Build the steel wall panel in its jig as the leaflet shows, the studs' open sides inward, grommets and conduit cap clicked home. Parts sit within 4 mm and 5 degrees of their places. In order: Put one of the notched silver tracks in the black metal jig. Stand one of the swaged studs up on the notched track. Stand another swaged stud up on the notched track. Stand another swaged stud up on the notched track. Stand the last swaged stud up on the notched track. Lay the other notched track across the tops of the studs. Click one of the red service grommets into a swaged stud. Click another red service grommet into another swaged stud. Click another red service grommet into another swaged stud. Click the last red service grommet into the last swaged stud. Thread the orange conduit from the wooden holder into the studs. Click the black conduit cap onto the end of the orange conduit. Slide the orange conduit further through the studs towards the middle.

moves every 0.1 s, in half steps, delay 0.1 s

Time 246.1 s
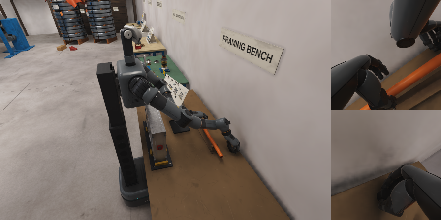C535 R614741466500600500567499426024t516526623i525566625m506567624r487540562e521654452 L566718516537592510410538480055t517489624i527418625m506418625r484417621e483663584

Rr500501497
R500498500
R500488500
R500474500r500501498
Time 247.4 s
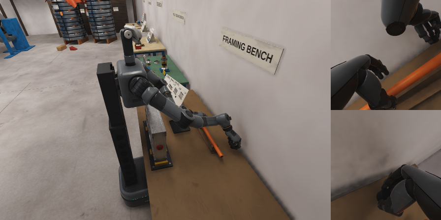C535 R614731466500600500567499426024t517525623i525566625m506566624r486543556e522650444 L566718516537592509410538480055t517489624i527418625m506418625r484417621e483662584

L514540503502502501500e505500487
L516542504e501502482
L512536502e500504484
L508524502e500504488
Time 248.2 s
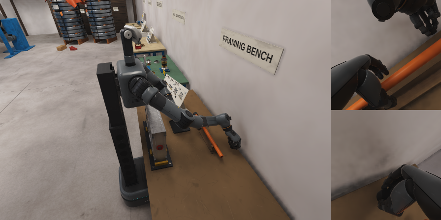C535 R614731466501600500567499426024t517525623i525566625m506566624r486543556e522650444 L570728517537592510409538481055t517489624i527418625m506418625r484417621e483663579

L500500500t500497500i500503500m500503500r500503500
Lt500495500i500505500m500505500r500505500
Lm500505500
Lt500496500i500505500m500505500r500505500
Lt500496500i500505500m500505500r500505500
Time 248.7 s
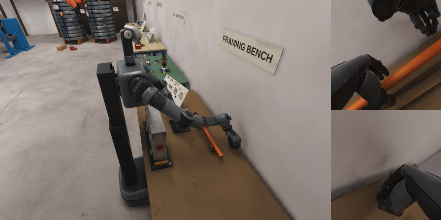C535 R614730466501600500567499426024t517525623i525566625m506566624r486543556e522650444 L570728517537592510409538481047t517485624i526422625m506422625r485421621e483663579

Lt500496500i499505500m500505500r500505500
Lt500496500i499505500m500505500r500505500
Lt500496500i499505500m500505500r500505500
Lt500496500i499506500m500505500r500505500
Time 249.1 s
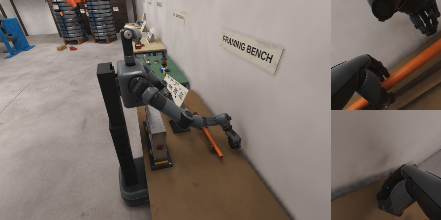C535 R614730466501600500567499426024t517525623i525566625m506566624r486543556e522650444 L570728517537593510409538481037t517481624i526428625m506428625r485427621e483663579

Lt500496500i499506500m500505500r500505500
Lt499496500i499506500m500505500r500505500
Lt499495500i499506500m500505500r500505500
Lt500495500i500501500m500505500r500505500
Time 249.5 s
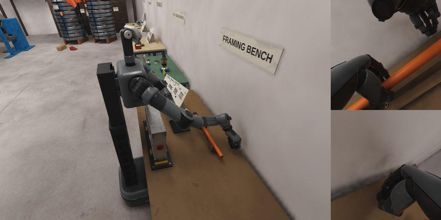C535 R614731466500600500567499426024t517525623i525566625m506566624r486543556e522650444 L570728517537592510409538481026t517476624i525434625m506434625r486433621e483663579

Lt500499500m500505500r500505500
Lt502485496i499510497m500504498r501507500
Lt503469489i498519493m500508496r500505498
Lt505458480i498525489m500512494r501507497
Lr501508497
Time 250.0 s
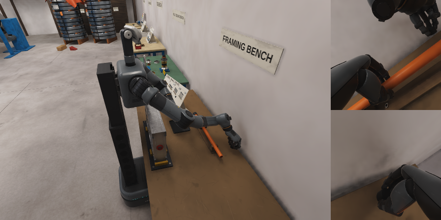C535 R614731466500600500567499426024t517525623i525566625m506566624r486543556e522650444 L570728517537592510409538481019t516473623i525438625m506437624r486438621e483663579

Lt506459480i498525489m500513494r500506498
hold
Lr501507497
L500498500
L500486500
L500468500
L500448500
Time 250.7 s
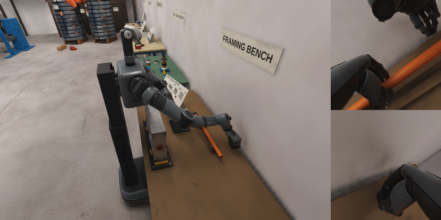C535 R614731466500600500567499426024t517525623i525566625m506566624r486543556e522650444 L570727517537593510409538481018t516472623i525438625m506437624r486438621e483663580

L500440500r500506498
L499460502
L498486499
hold
